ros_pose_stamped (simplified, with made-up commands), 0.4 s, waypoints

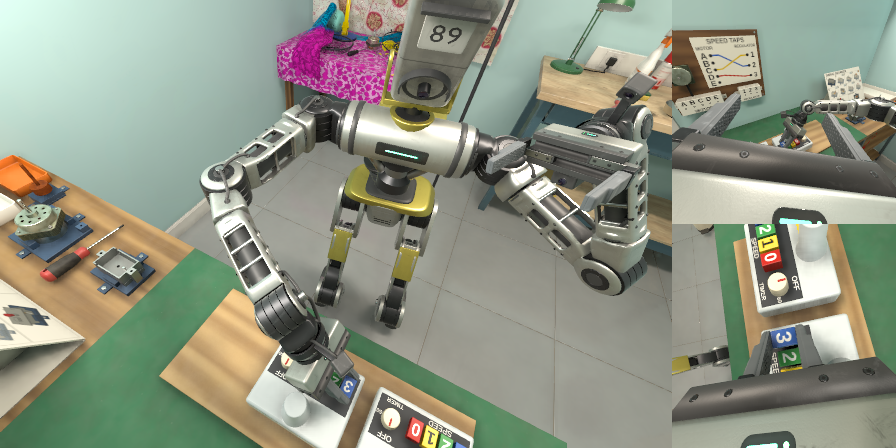R 561 14 90, 11 59 -80, 98 -18 0, 31. L 350 171 445, 77 -63 -7, -62 -74 -25, 110. Base. Camera 711 -8 678, -65 -13 -75, -28 96 8
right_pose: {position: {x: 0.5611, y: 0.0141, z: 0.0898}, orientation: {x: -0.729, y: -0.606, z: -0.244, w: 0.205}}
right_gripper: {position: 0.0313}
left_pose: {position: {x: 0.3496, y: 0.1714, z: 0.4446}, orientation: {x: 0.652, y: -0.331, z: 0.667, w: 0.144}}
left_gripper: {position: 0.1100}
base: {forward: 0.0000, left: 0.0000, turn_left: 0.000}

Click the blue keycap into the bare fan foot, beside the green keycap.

right_pose: {position: {x: 0.5611, y: 0.0140, z: 0.0771}, orientation: {x: -0.729, y: -0.606, z: -0.244, w: 0.205}}
right_gripper: {position: 0.0213}
left_pose: {position: {x: 0.3498, y: 0.1713, z: 0.4443}, orientation: {x: 0.652, y: -0.331, z: 0.667, w: 0.144}}
base: {forward: -0.0003, left: 0.0000, turn_left: 0.000}
